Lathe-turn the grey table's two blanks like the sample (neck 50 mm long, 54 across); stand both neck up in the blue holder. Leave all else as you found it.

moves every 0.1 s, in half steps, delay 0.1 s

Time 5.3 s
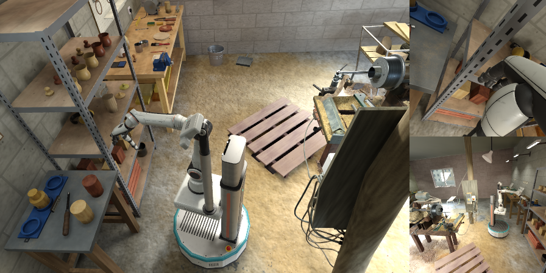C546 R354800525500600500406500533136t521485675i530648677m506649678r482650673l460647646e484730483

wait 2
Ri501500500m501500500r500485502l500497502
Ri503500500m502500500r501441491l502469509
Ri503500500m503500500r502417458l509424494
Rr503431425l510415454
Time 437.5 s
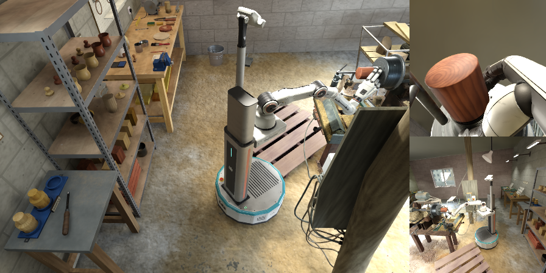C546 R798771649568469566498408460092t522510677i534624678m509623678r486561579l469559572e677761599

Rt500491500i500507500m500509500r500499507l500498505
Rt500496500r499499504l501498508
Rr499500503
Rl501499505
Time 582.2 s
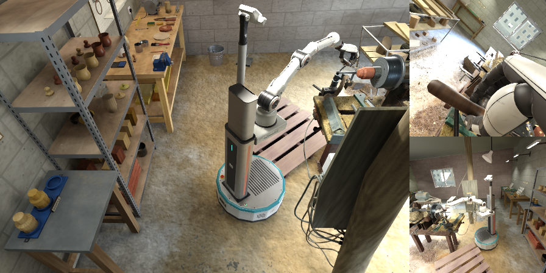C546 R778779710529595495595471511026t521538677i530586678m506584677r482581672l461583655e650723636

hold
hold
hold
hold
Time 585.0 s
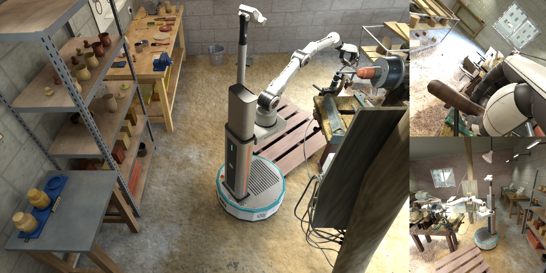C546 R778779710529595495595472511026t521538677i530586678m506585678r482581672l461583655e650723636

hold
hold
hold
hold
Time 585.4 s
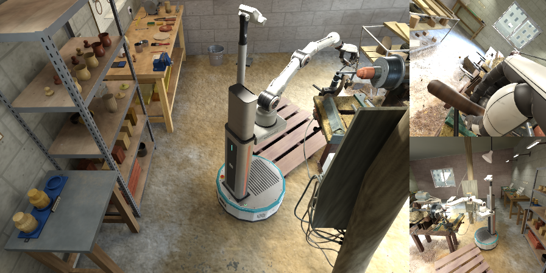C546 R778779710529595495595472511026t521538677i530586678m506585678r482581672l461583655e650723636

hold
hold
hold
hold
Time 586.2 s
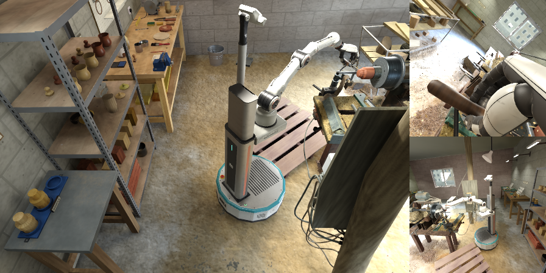C546 R778779710529595495595472511026t521538677i530586678m506585678r482581672l461583655e650723636

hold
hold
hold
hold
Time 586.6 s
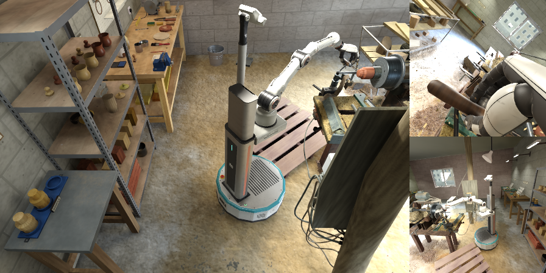C546 R778779710529595495595472511026t521538677i530586678m506585678r482581672l461583655e650723636

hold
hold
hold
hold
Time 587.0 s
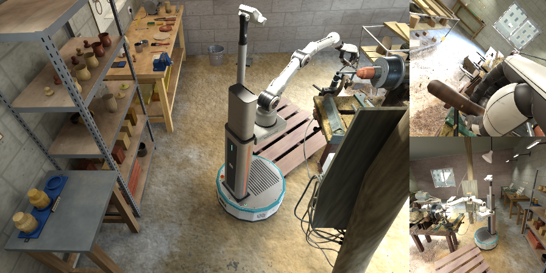C546 R778779710529595495595472511026t521538677i530586678m506585678r482581672l461583655e650723636

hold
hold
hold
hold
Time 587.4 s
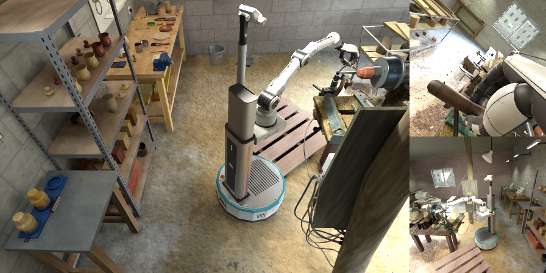C546 R778779710529595494595472511026t521538677i530586678m506585678r482581672l461583655e650723636

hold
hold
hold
Rt494528491
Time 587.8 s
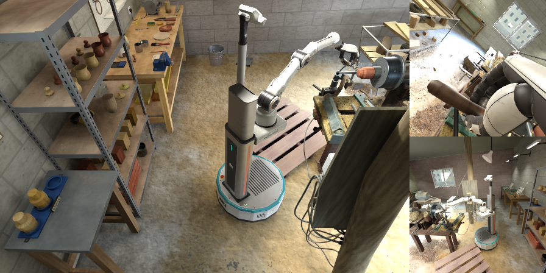C546 R778779710529595494595472511026t521538677i530586678m506585678r482581672l461583655e650723636

R502496486
hold
hold
hold
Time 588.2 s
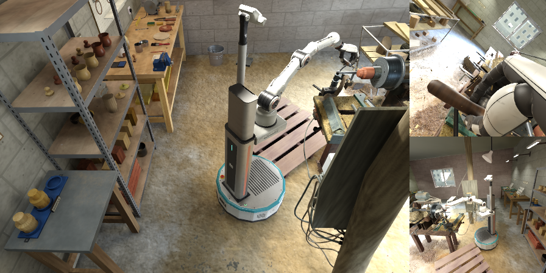C546 R778779710529596495595472511026t521538677i530586678m506585678r482581672l461583655e650723636

hold
hold
hold
hold
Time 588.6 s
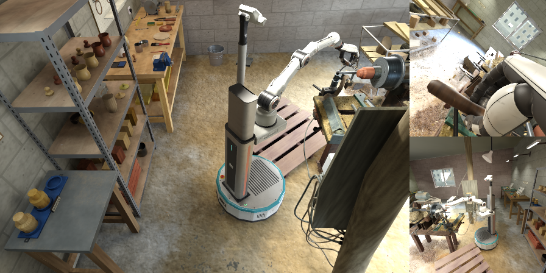C546 R778779710529596495595472511026t521538677i530586678m506585678r482581672l461583655e650723636

hold
hold
hold
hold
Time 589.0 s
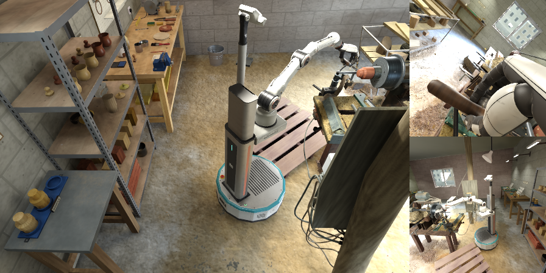C546 R778779710529596495595472511026t521538677i530586678m506585678r482581672l461583655e650723636

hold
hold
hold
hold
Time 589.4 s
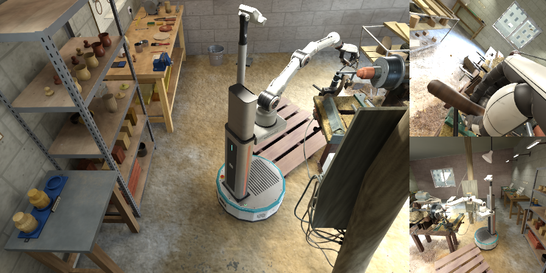C546 R778779710529596495595472511026t521538677i530586678m506585678r482581672l461583655e650723636

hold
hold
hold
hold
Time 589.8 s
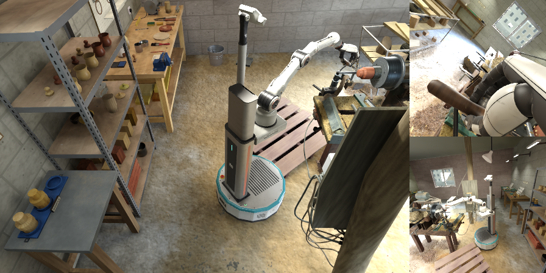C546 R778779710529596495595472511026t521538677i530586678m506585678r482581672l461583655e650723636

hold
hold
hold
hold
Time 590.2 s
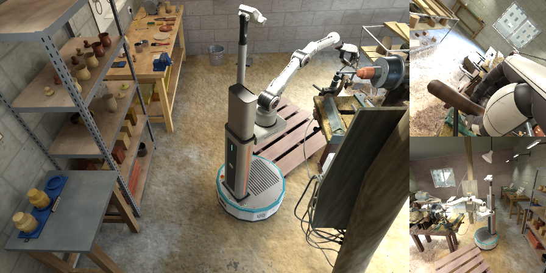C546 R778779710529595495595472511026t521538676i530586678m506585678r482581672l461583655e650723636

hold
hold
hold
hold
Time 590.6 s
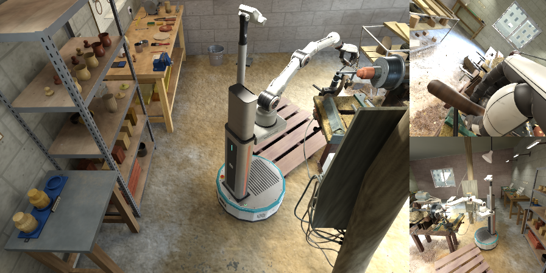C546 R778779710529596494595472511026t521538676i530586678m506585678r482581672l461583655e650723636

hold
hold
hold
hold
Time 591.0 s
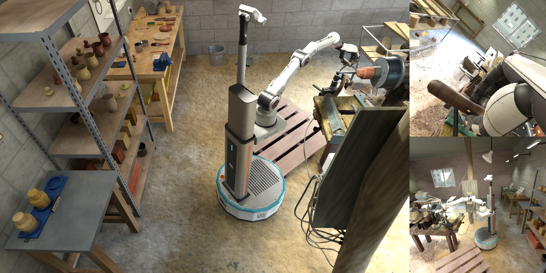C546 R778779710529596495595472511026t521538676i530586678m506585678r482581672l461583655e650723636

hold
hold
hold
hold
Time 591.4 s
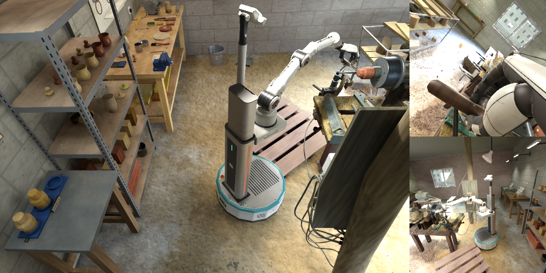C546 R778779710529595494595472511026t521538676i530586678m506585678r482581672l461583655e650723636

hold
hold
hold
R500498487
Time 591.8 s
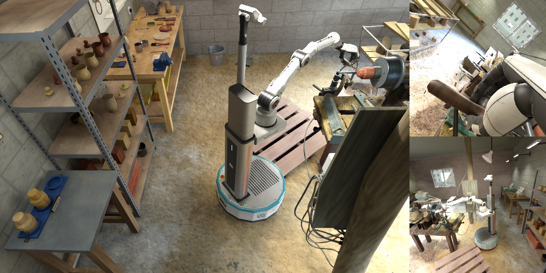C546 R778779710529595495595471511026t521538676i530586678m506585678r482581672l461583655e650723636

hold
hold
hold
hold
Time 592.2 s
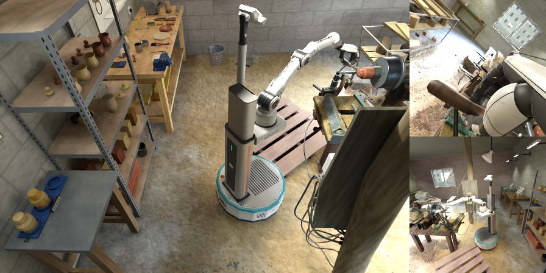C546 R778779710529595495595472511026t521538676i530586678m506585678r482581672l461583655e650722636

hold
hold
hold
hold
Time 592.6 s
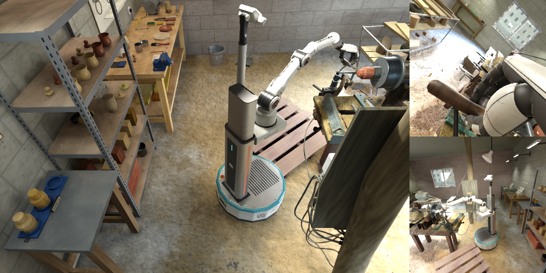C546 R778779710529595495595472511026t521538676i530586678m506585678r482581672l461583655e650722636

hold
hold
hold
hold
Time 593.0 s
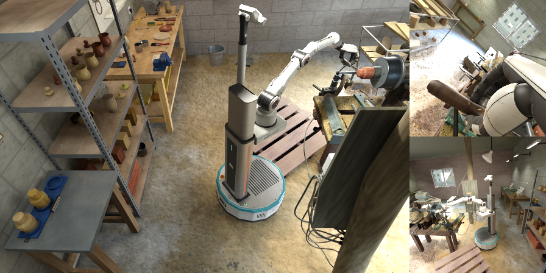C546 R778779710529595495595472511026t521538676i530586678m506585678r482581672l461583655e650722636

hold
hold
hold
hold
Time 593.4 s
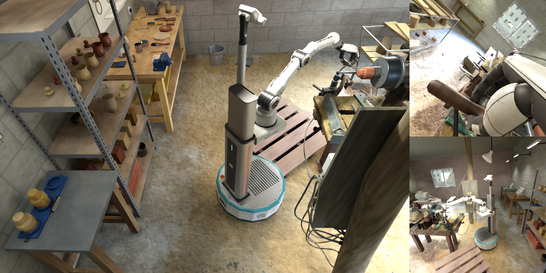C546 R778779710529595495595472511026t521538676i530586678m506585678r482581672l461583655e650722636

hold
hold
hold
R502496486
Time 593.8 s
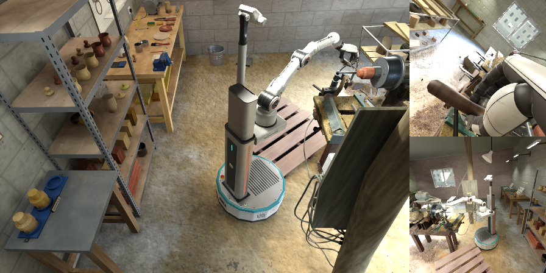C546 R778779710529595495595472511026t521538676i530586678m506585678r482581672l461583655e650722636

hold
hold
hold
hold
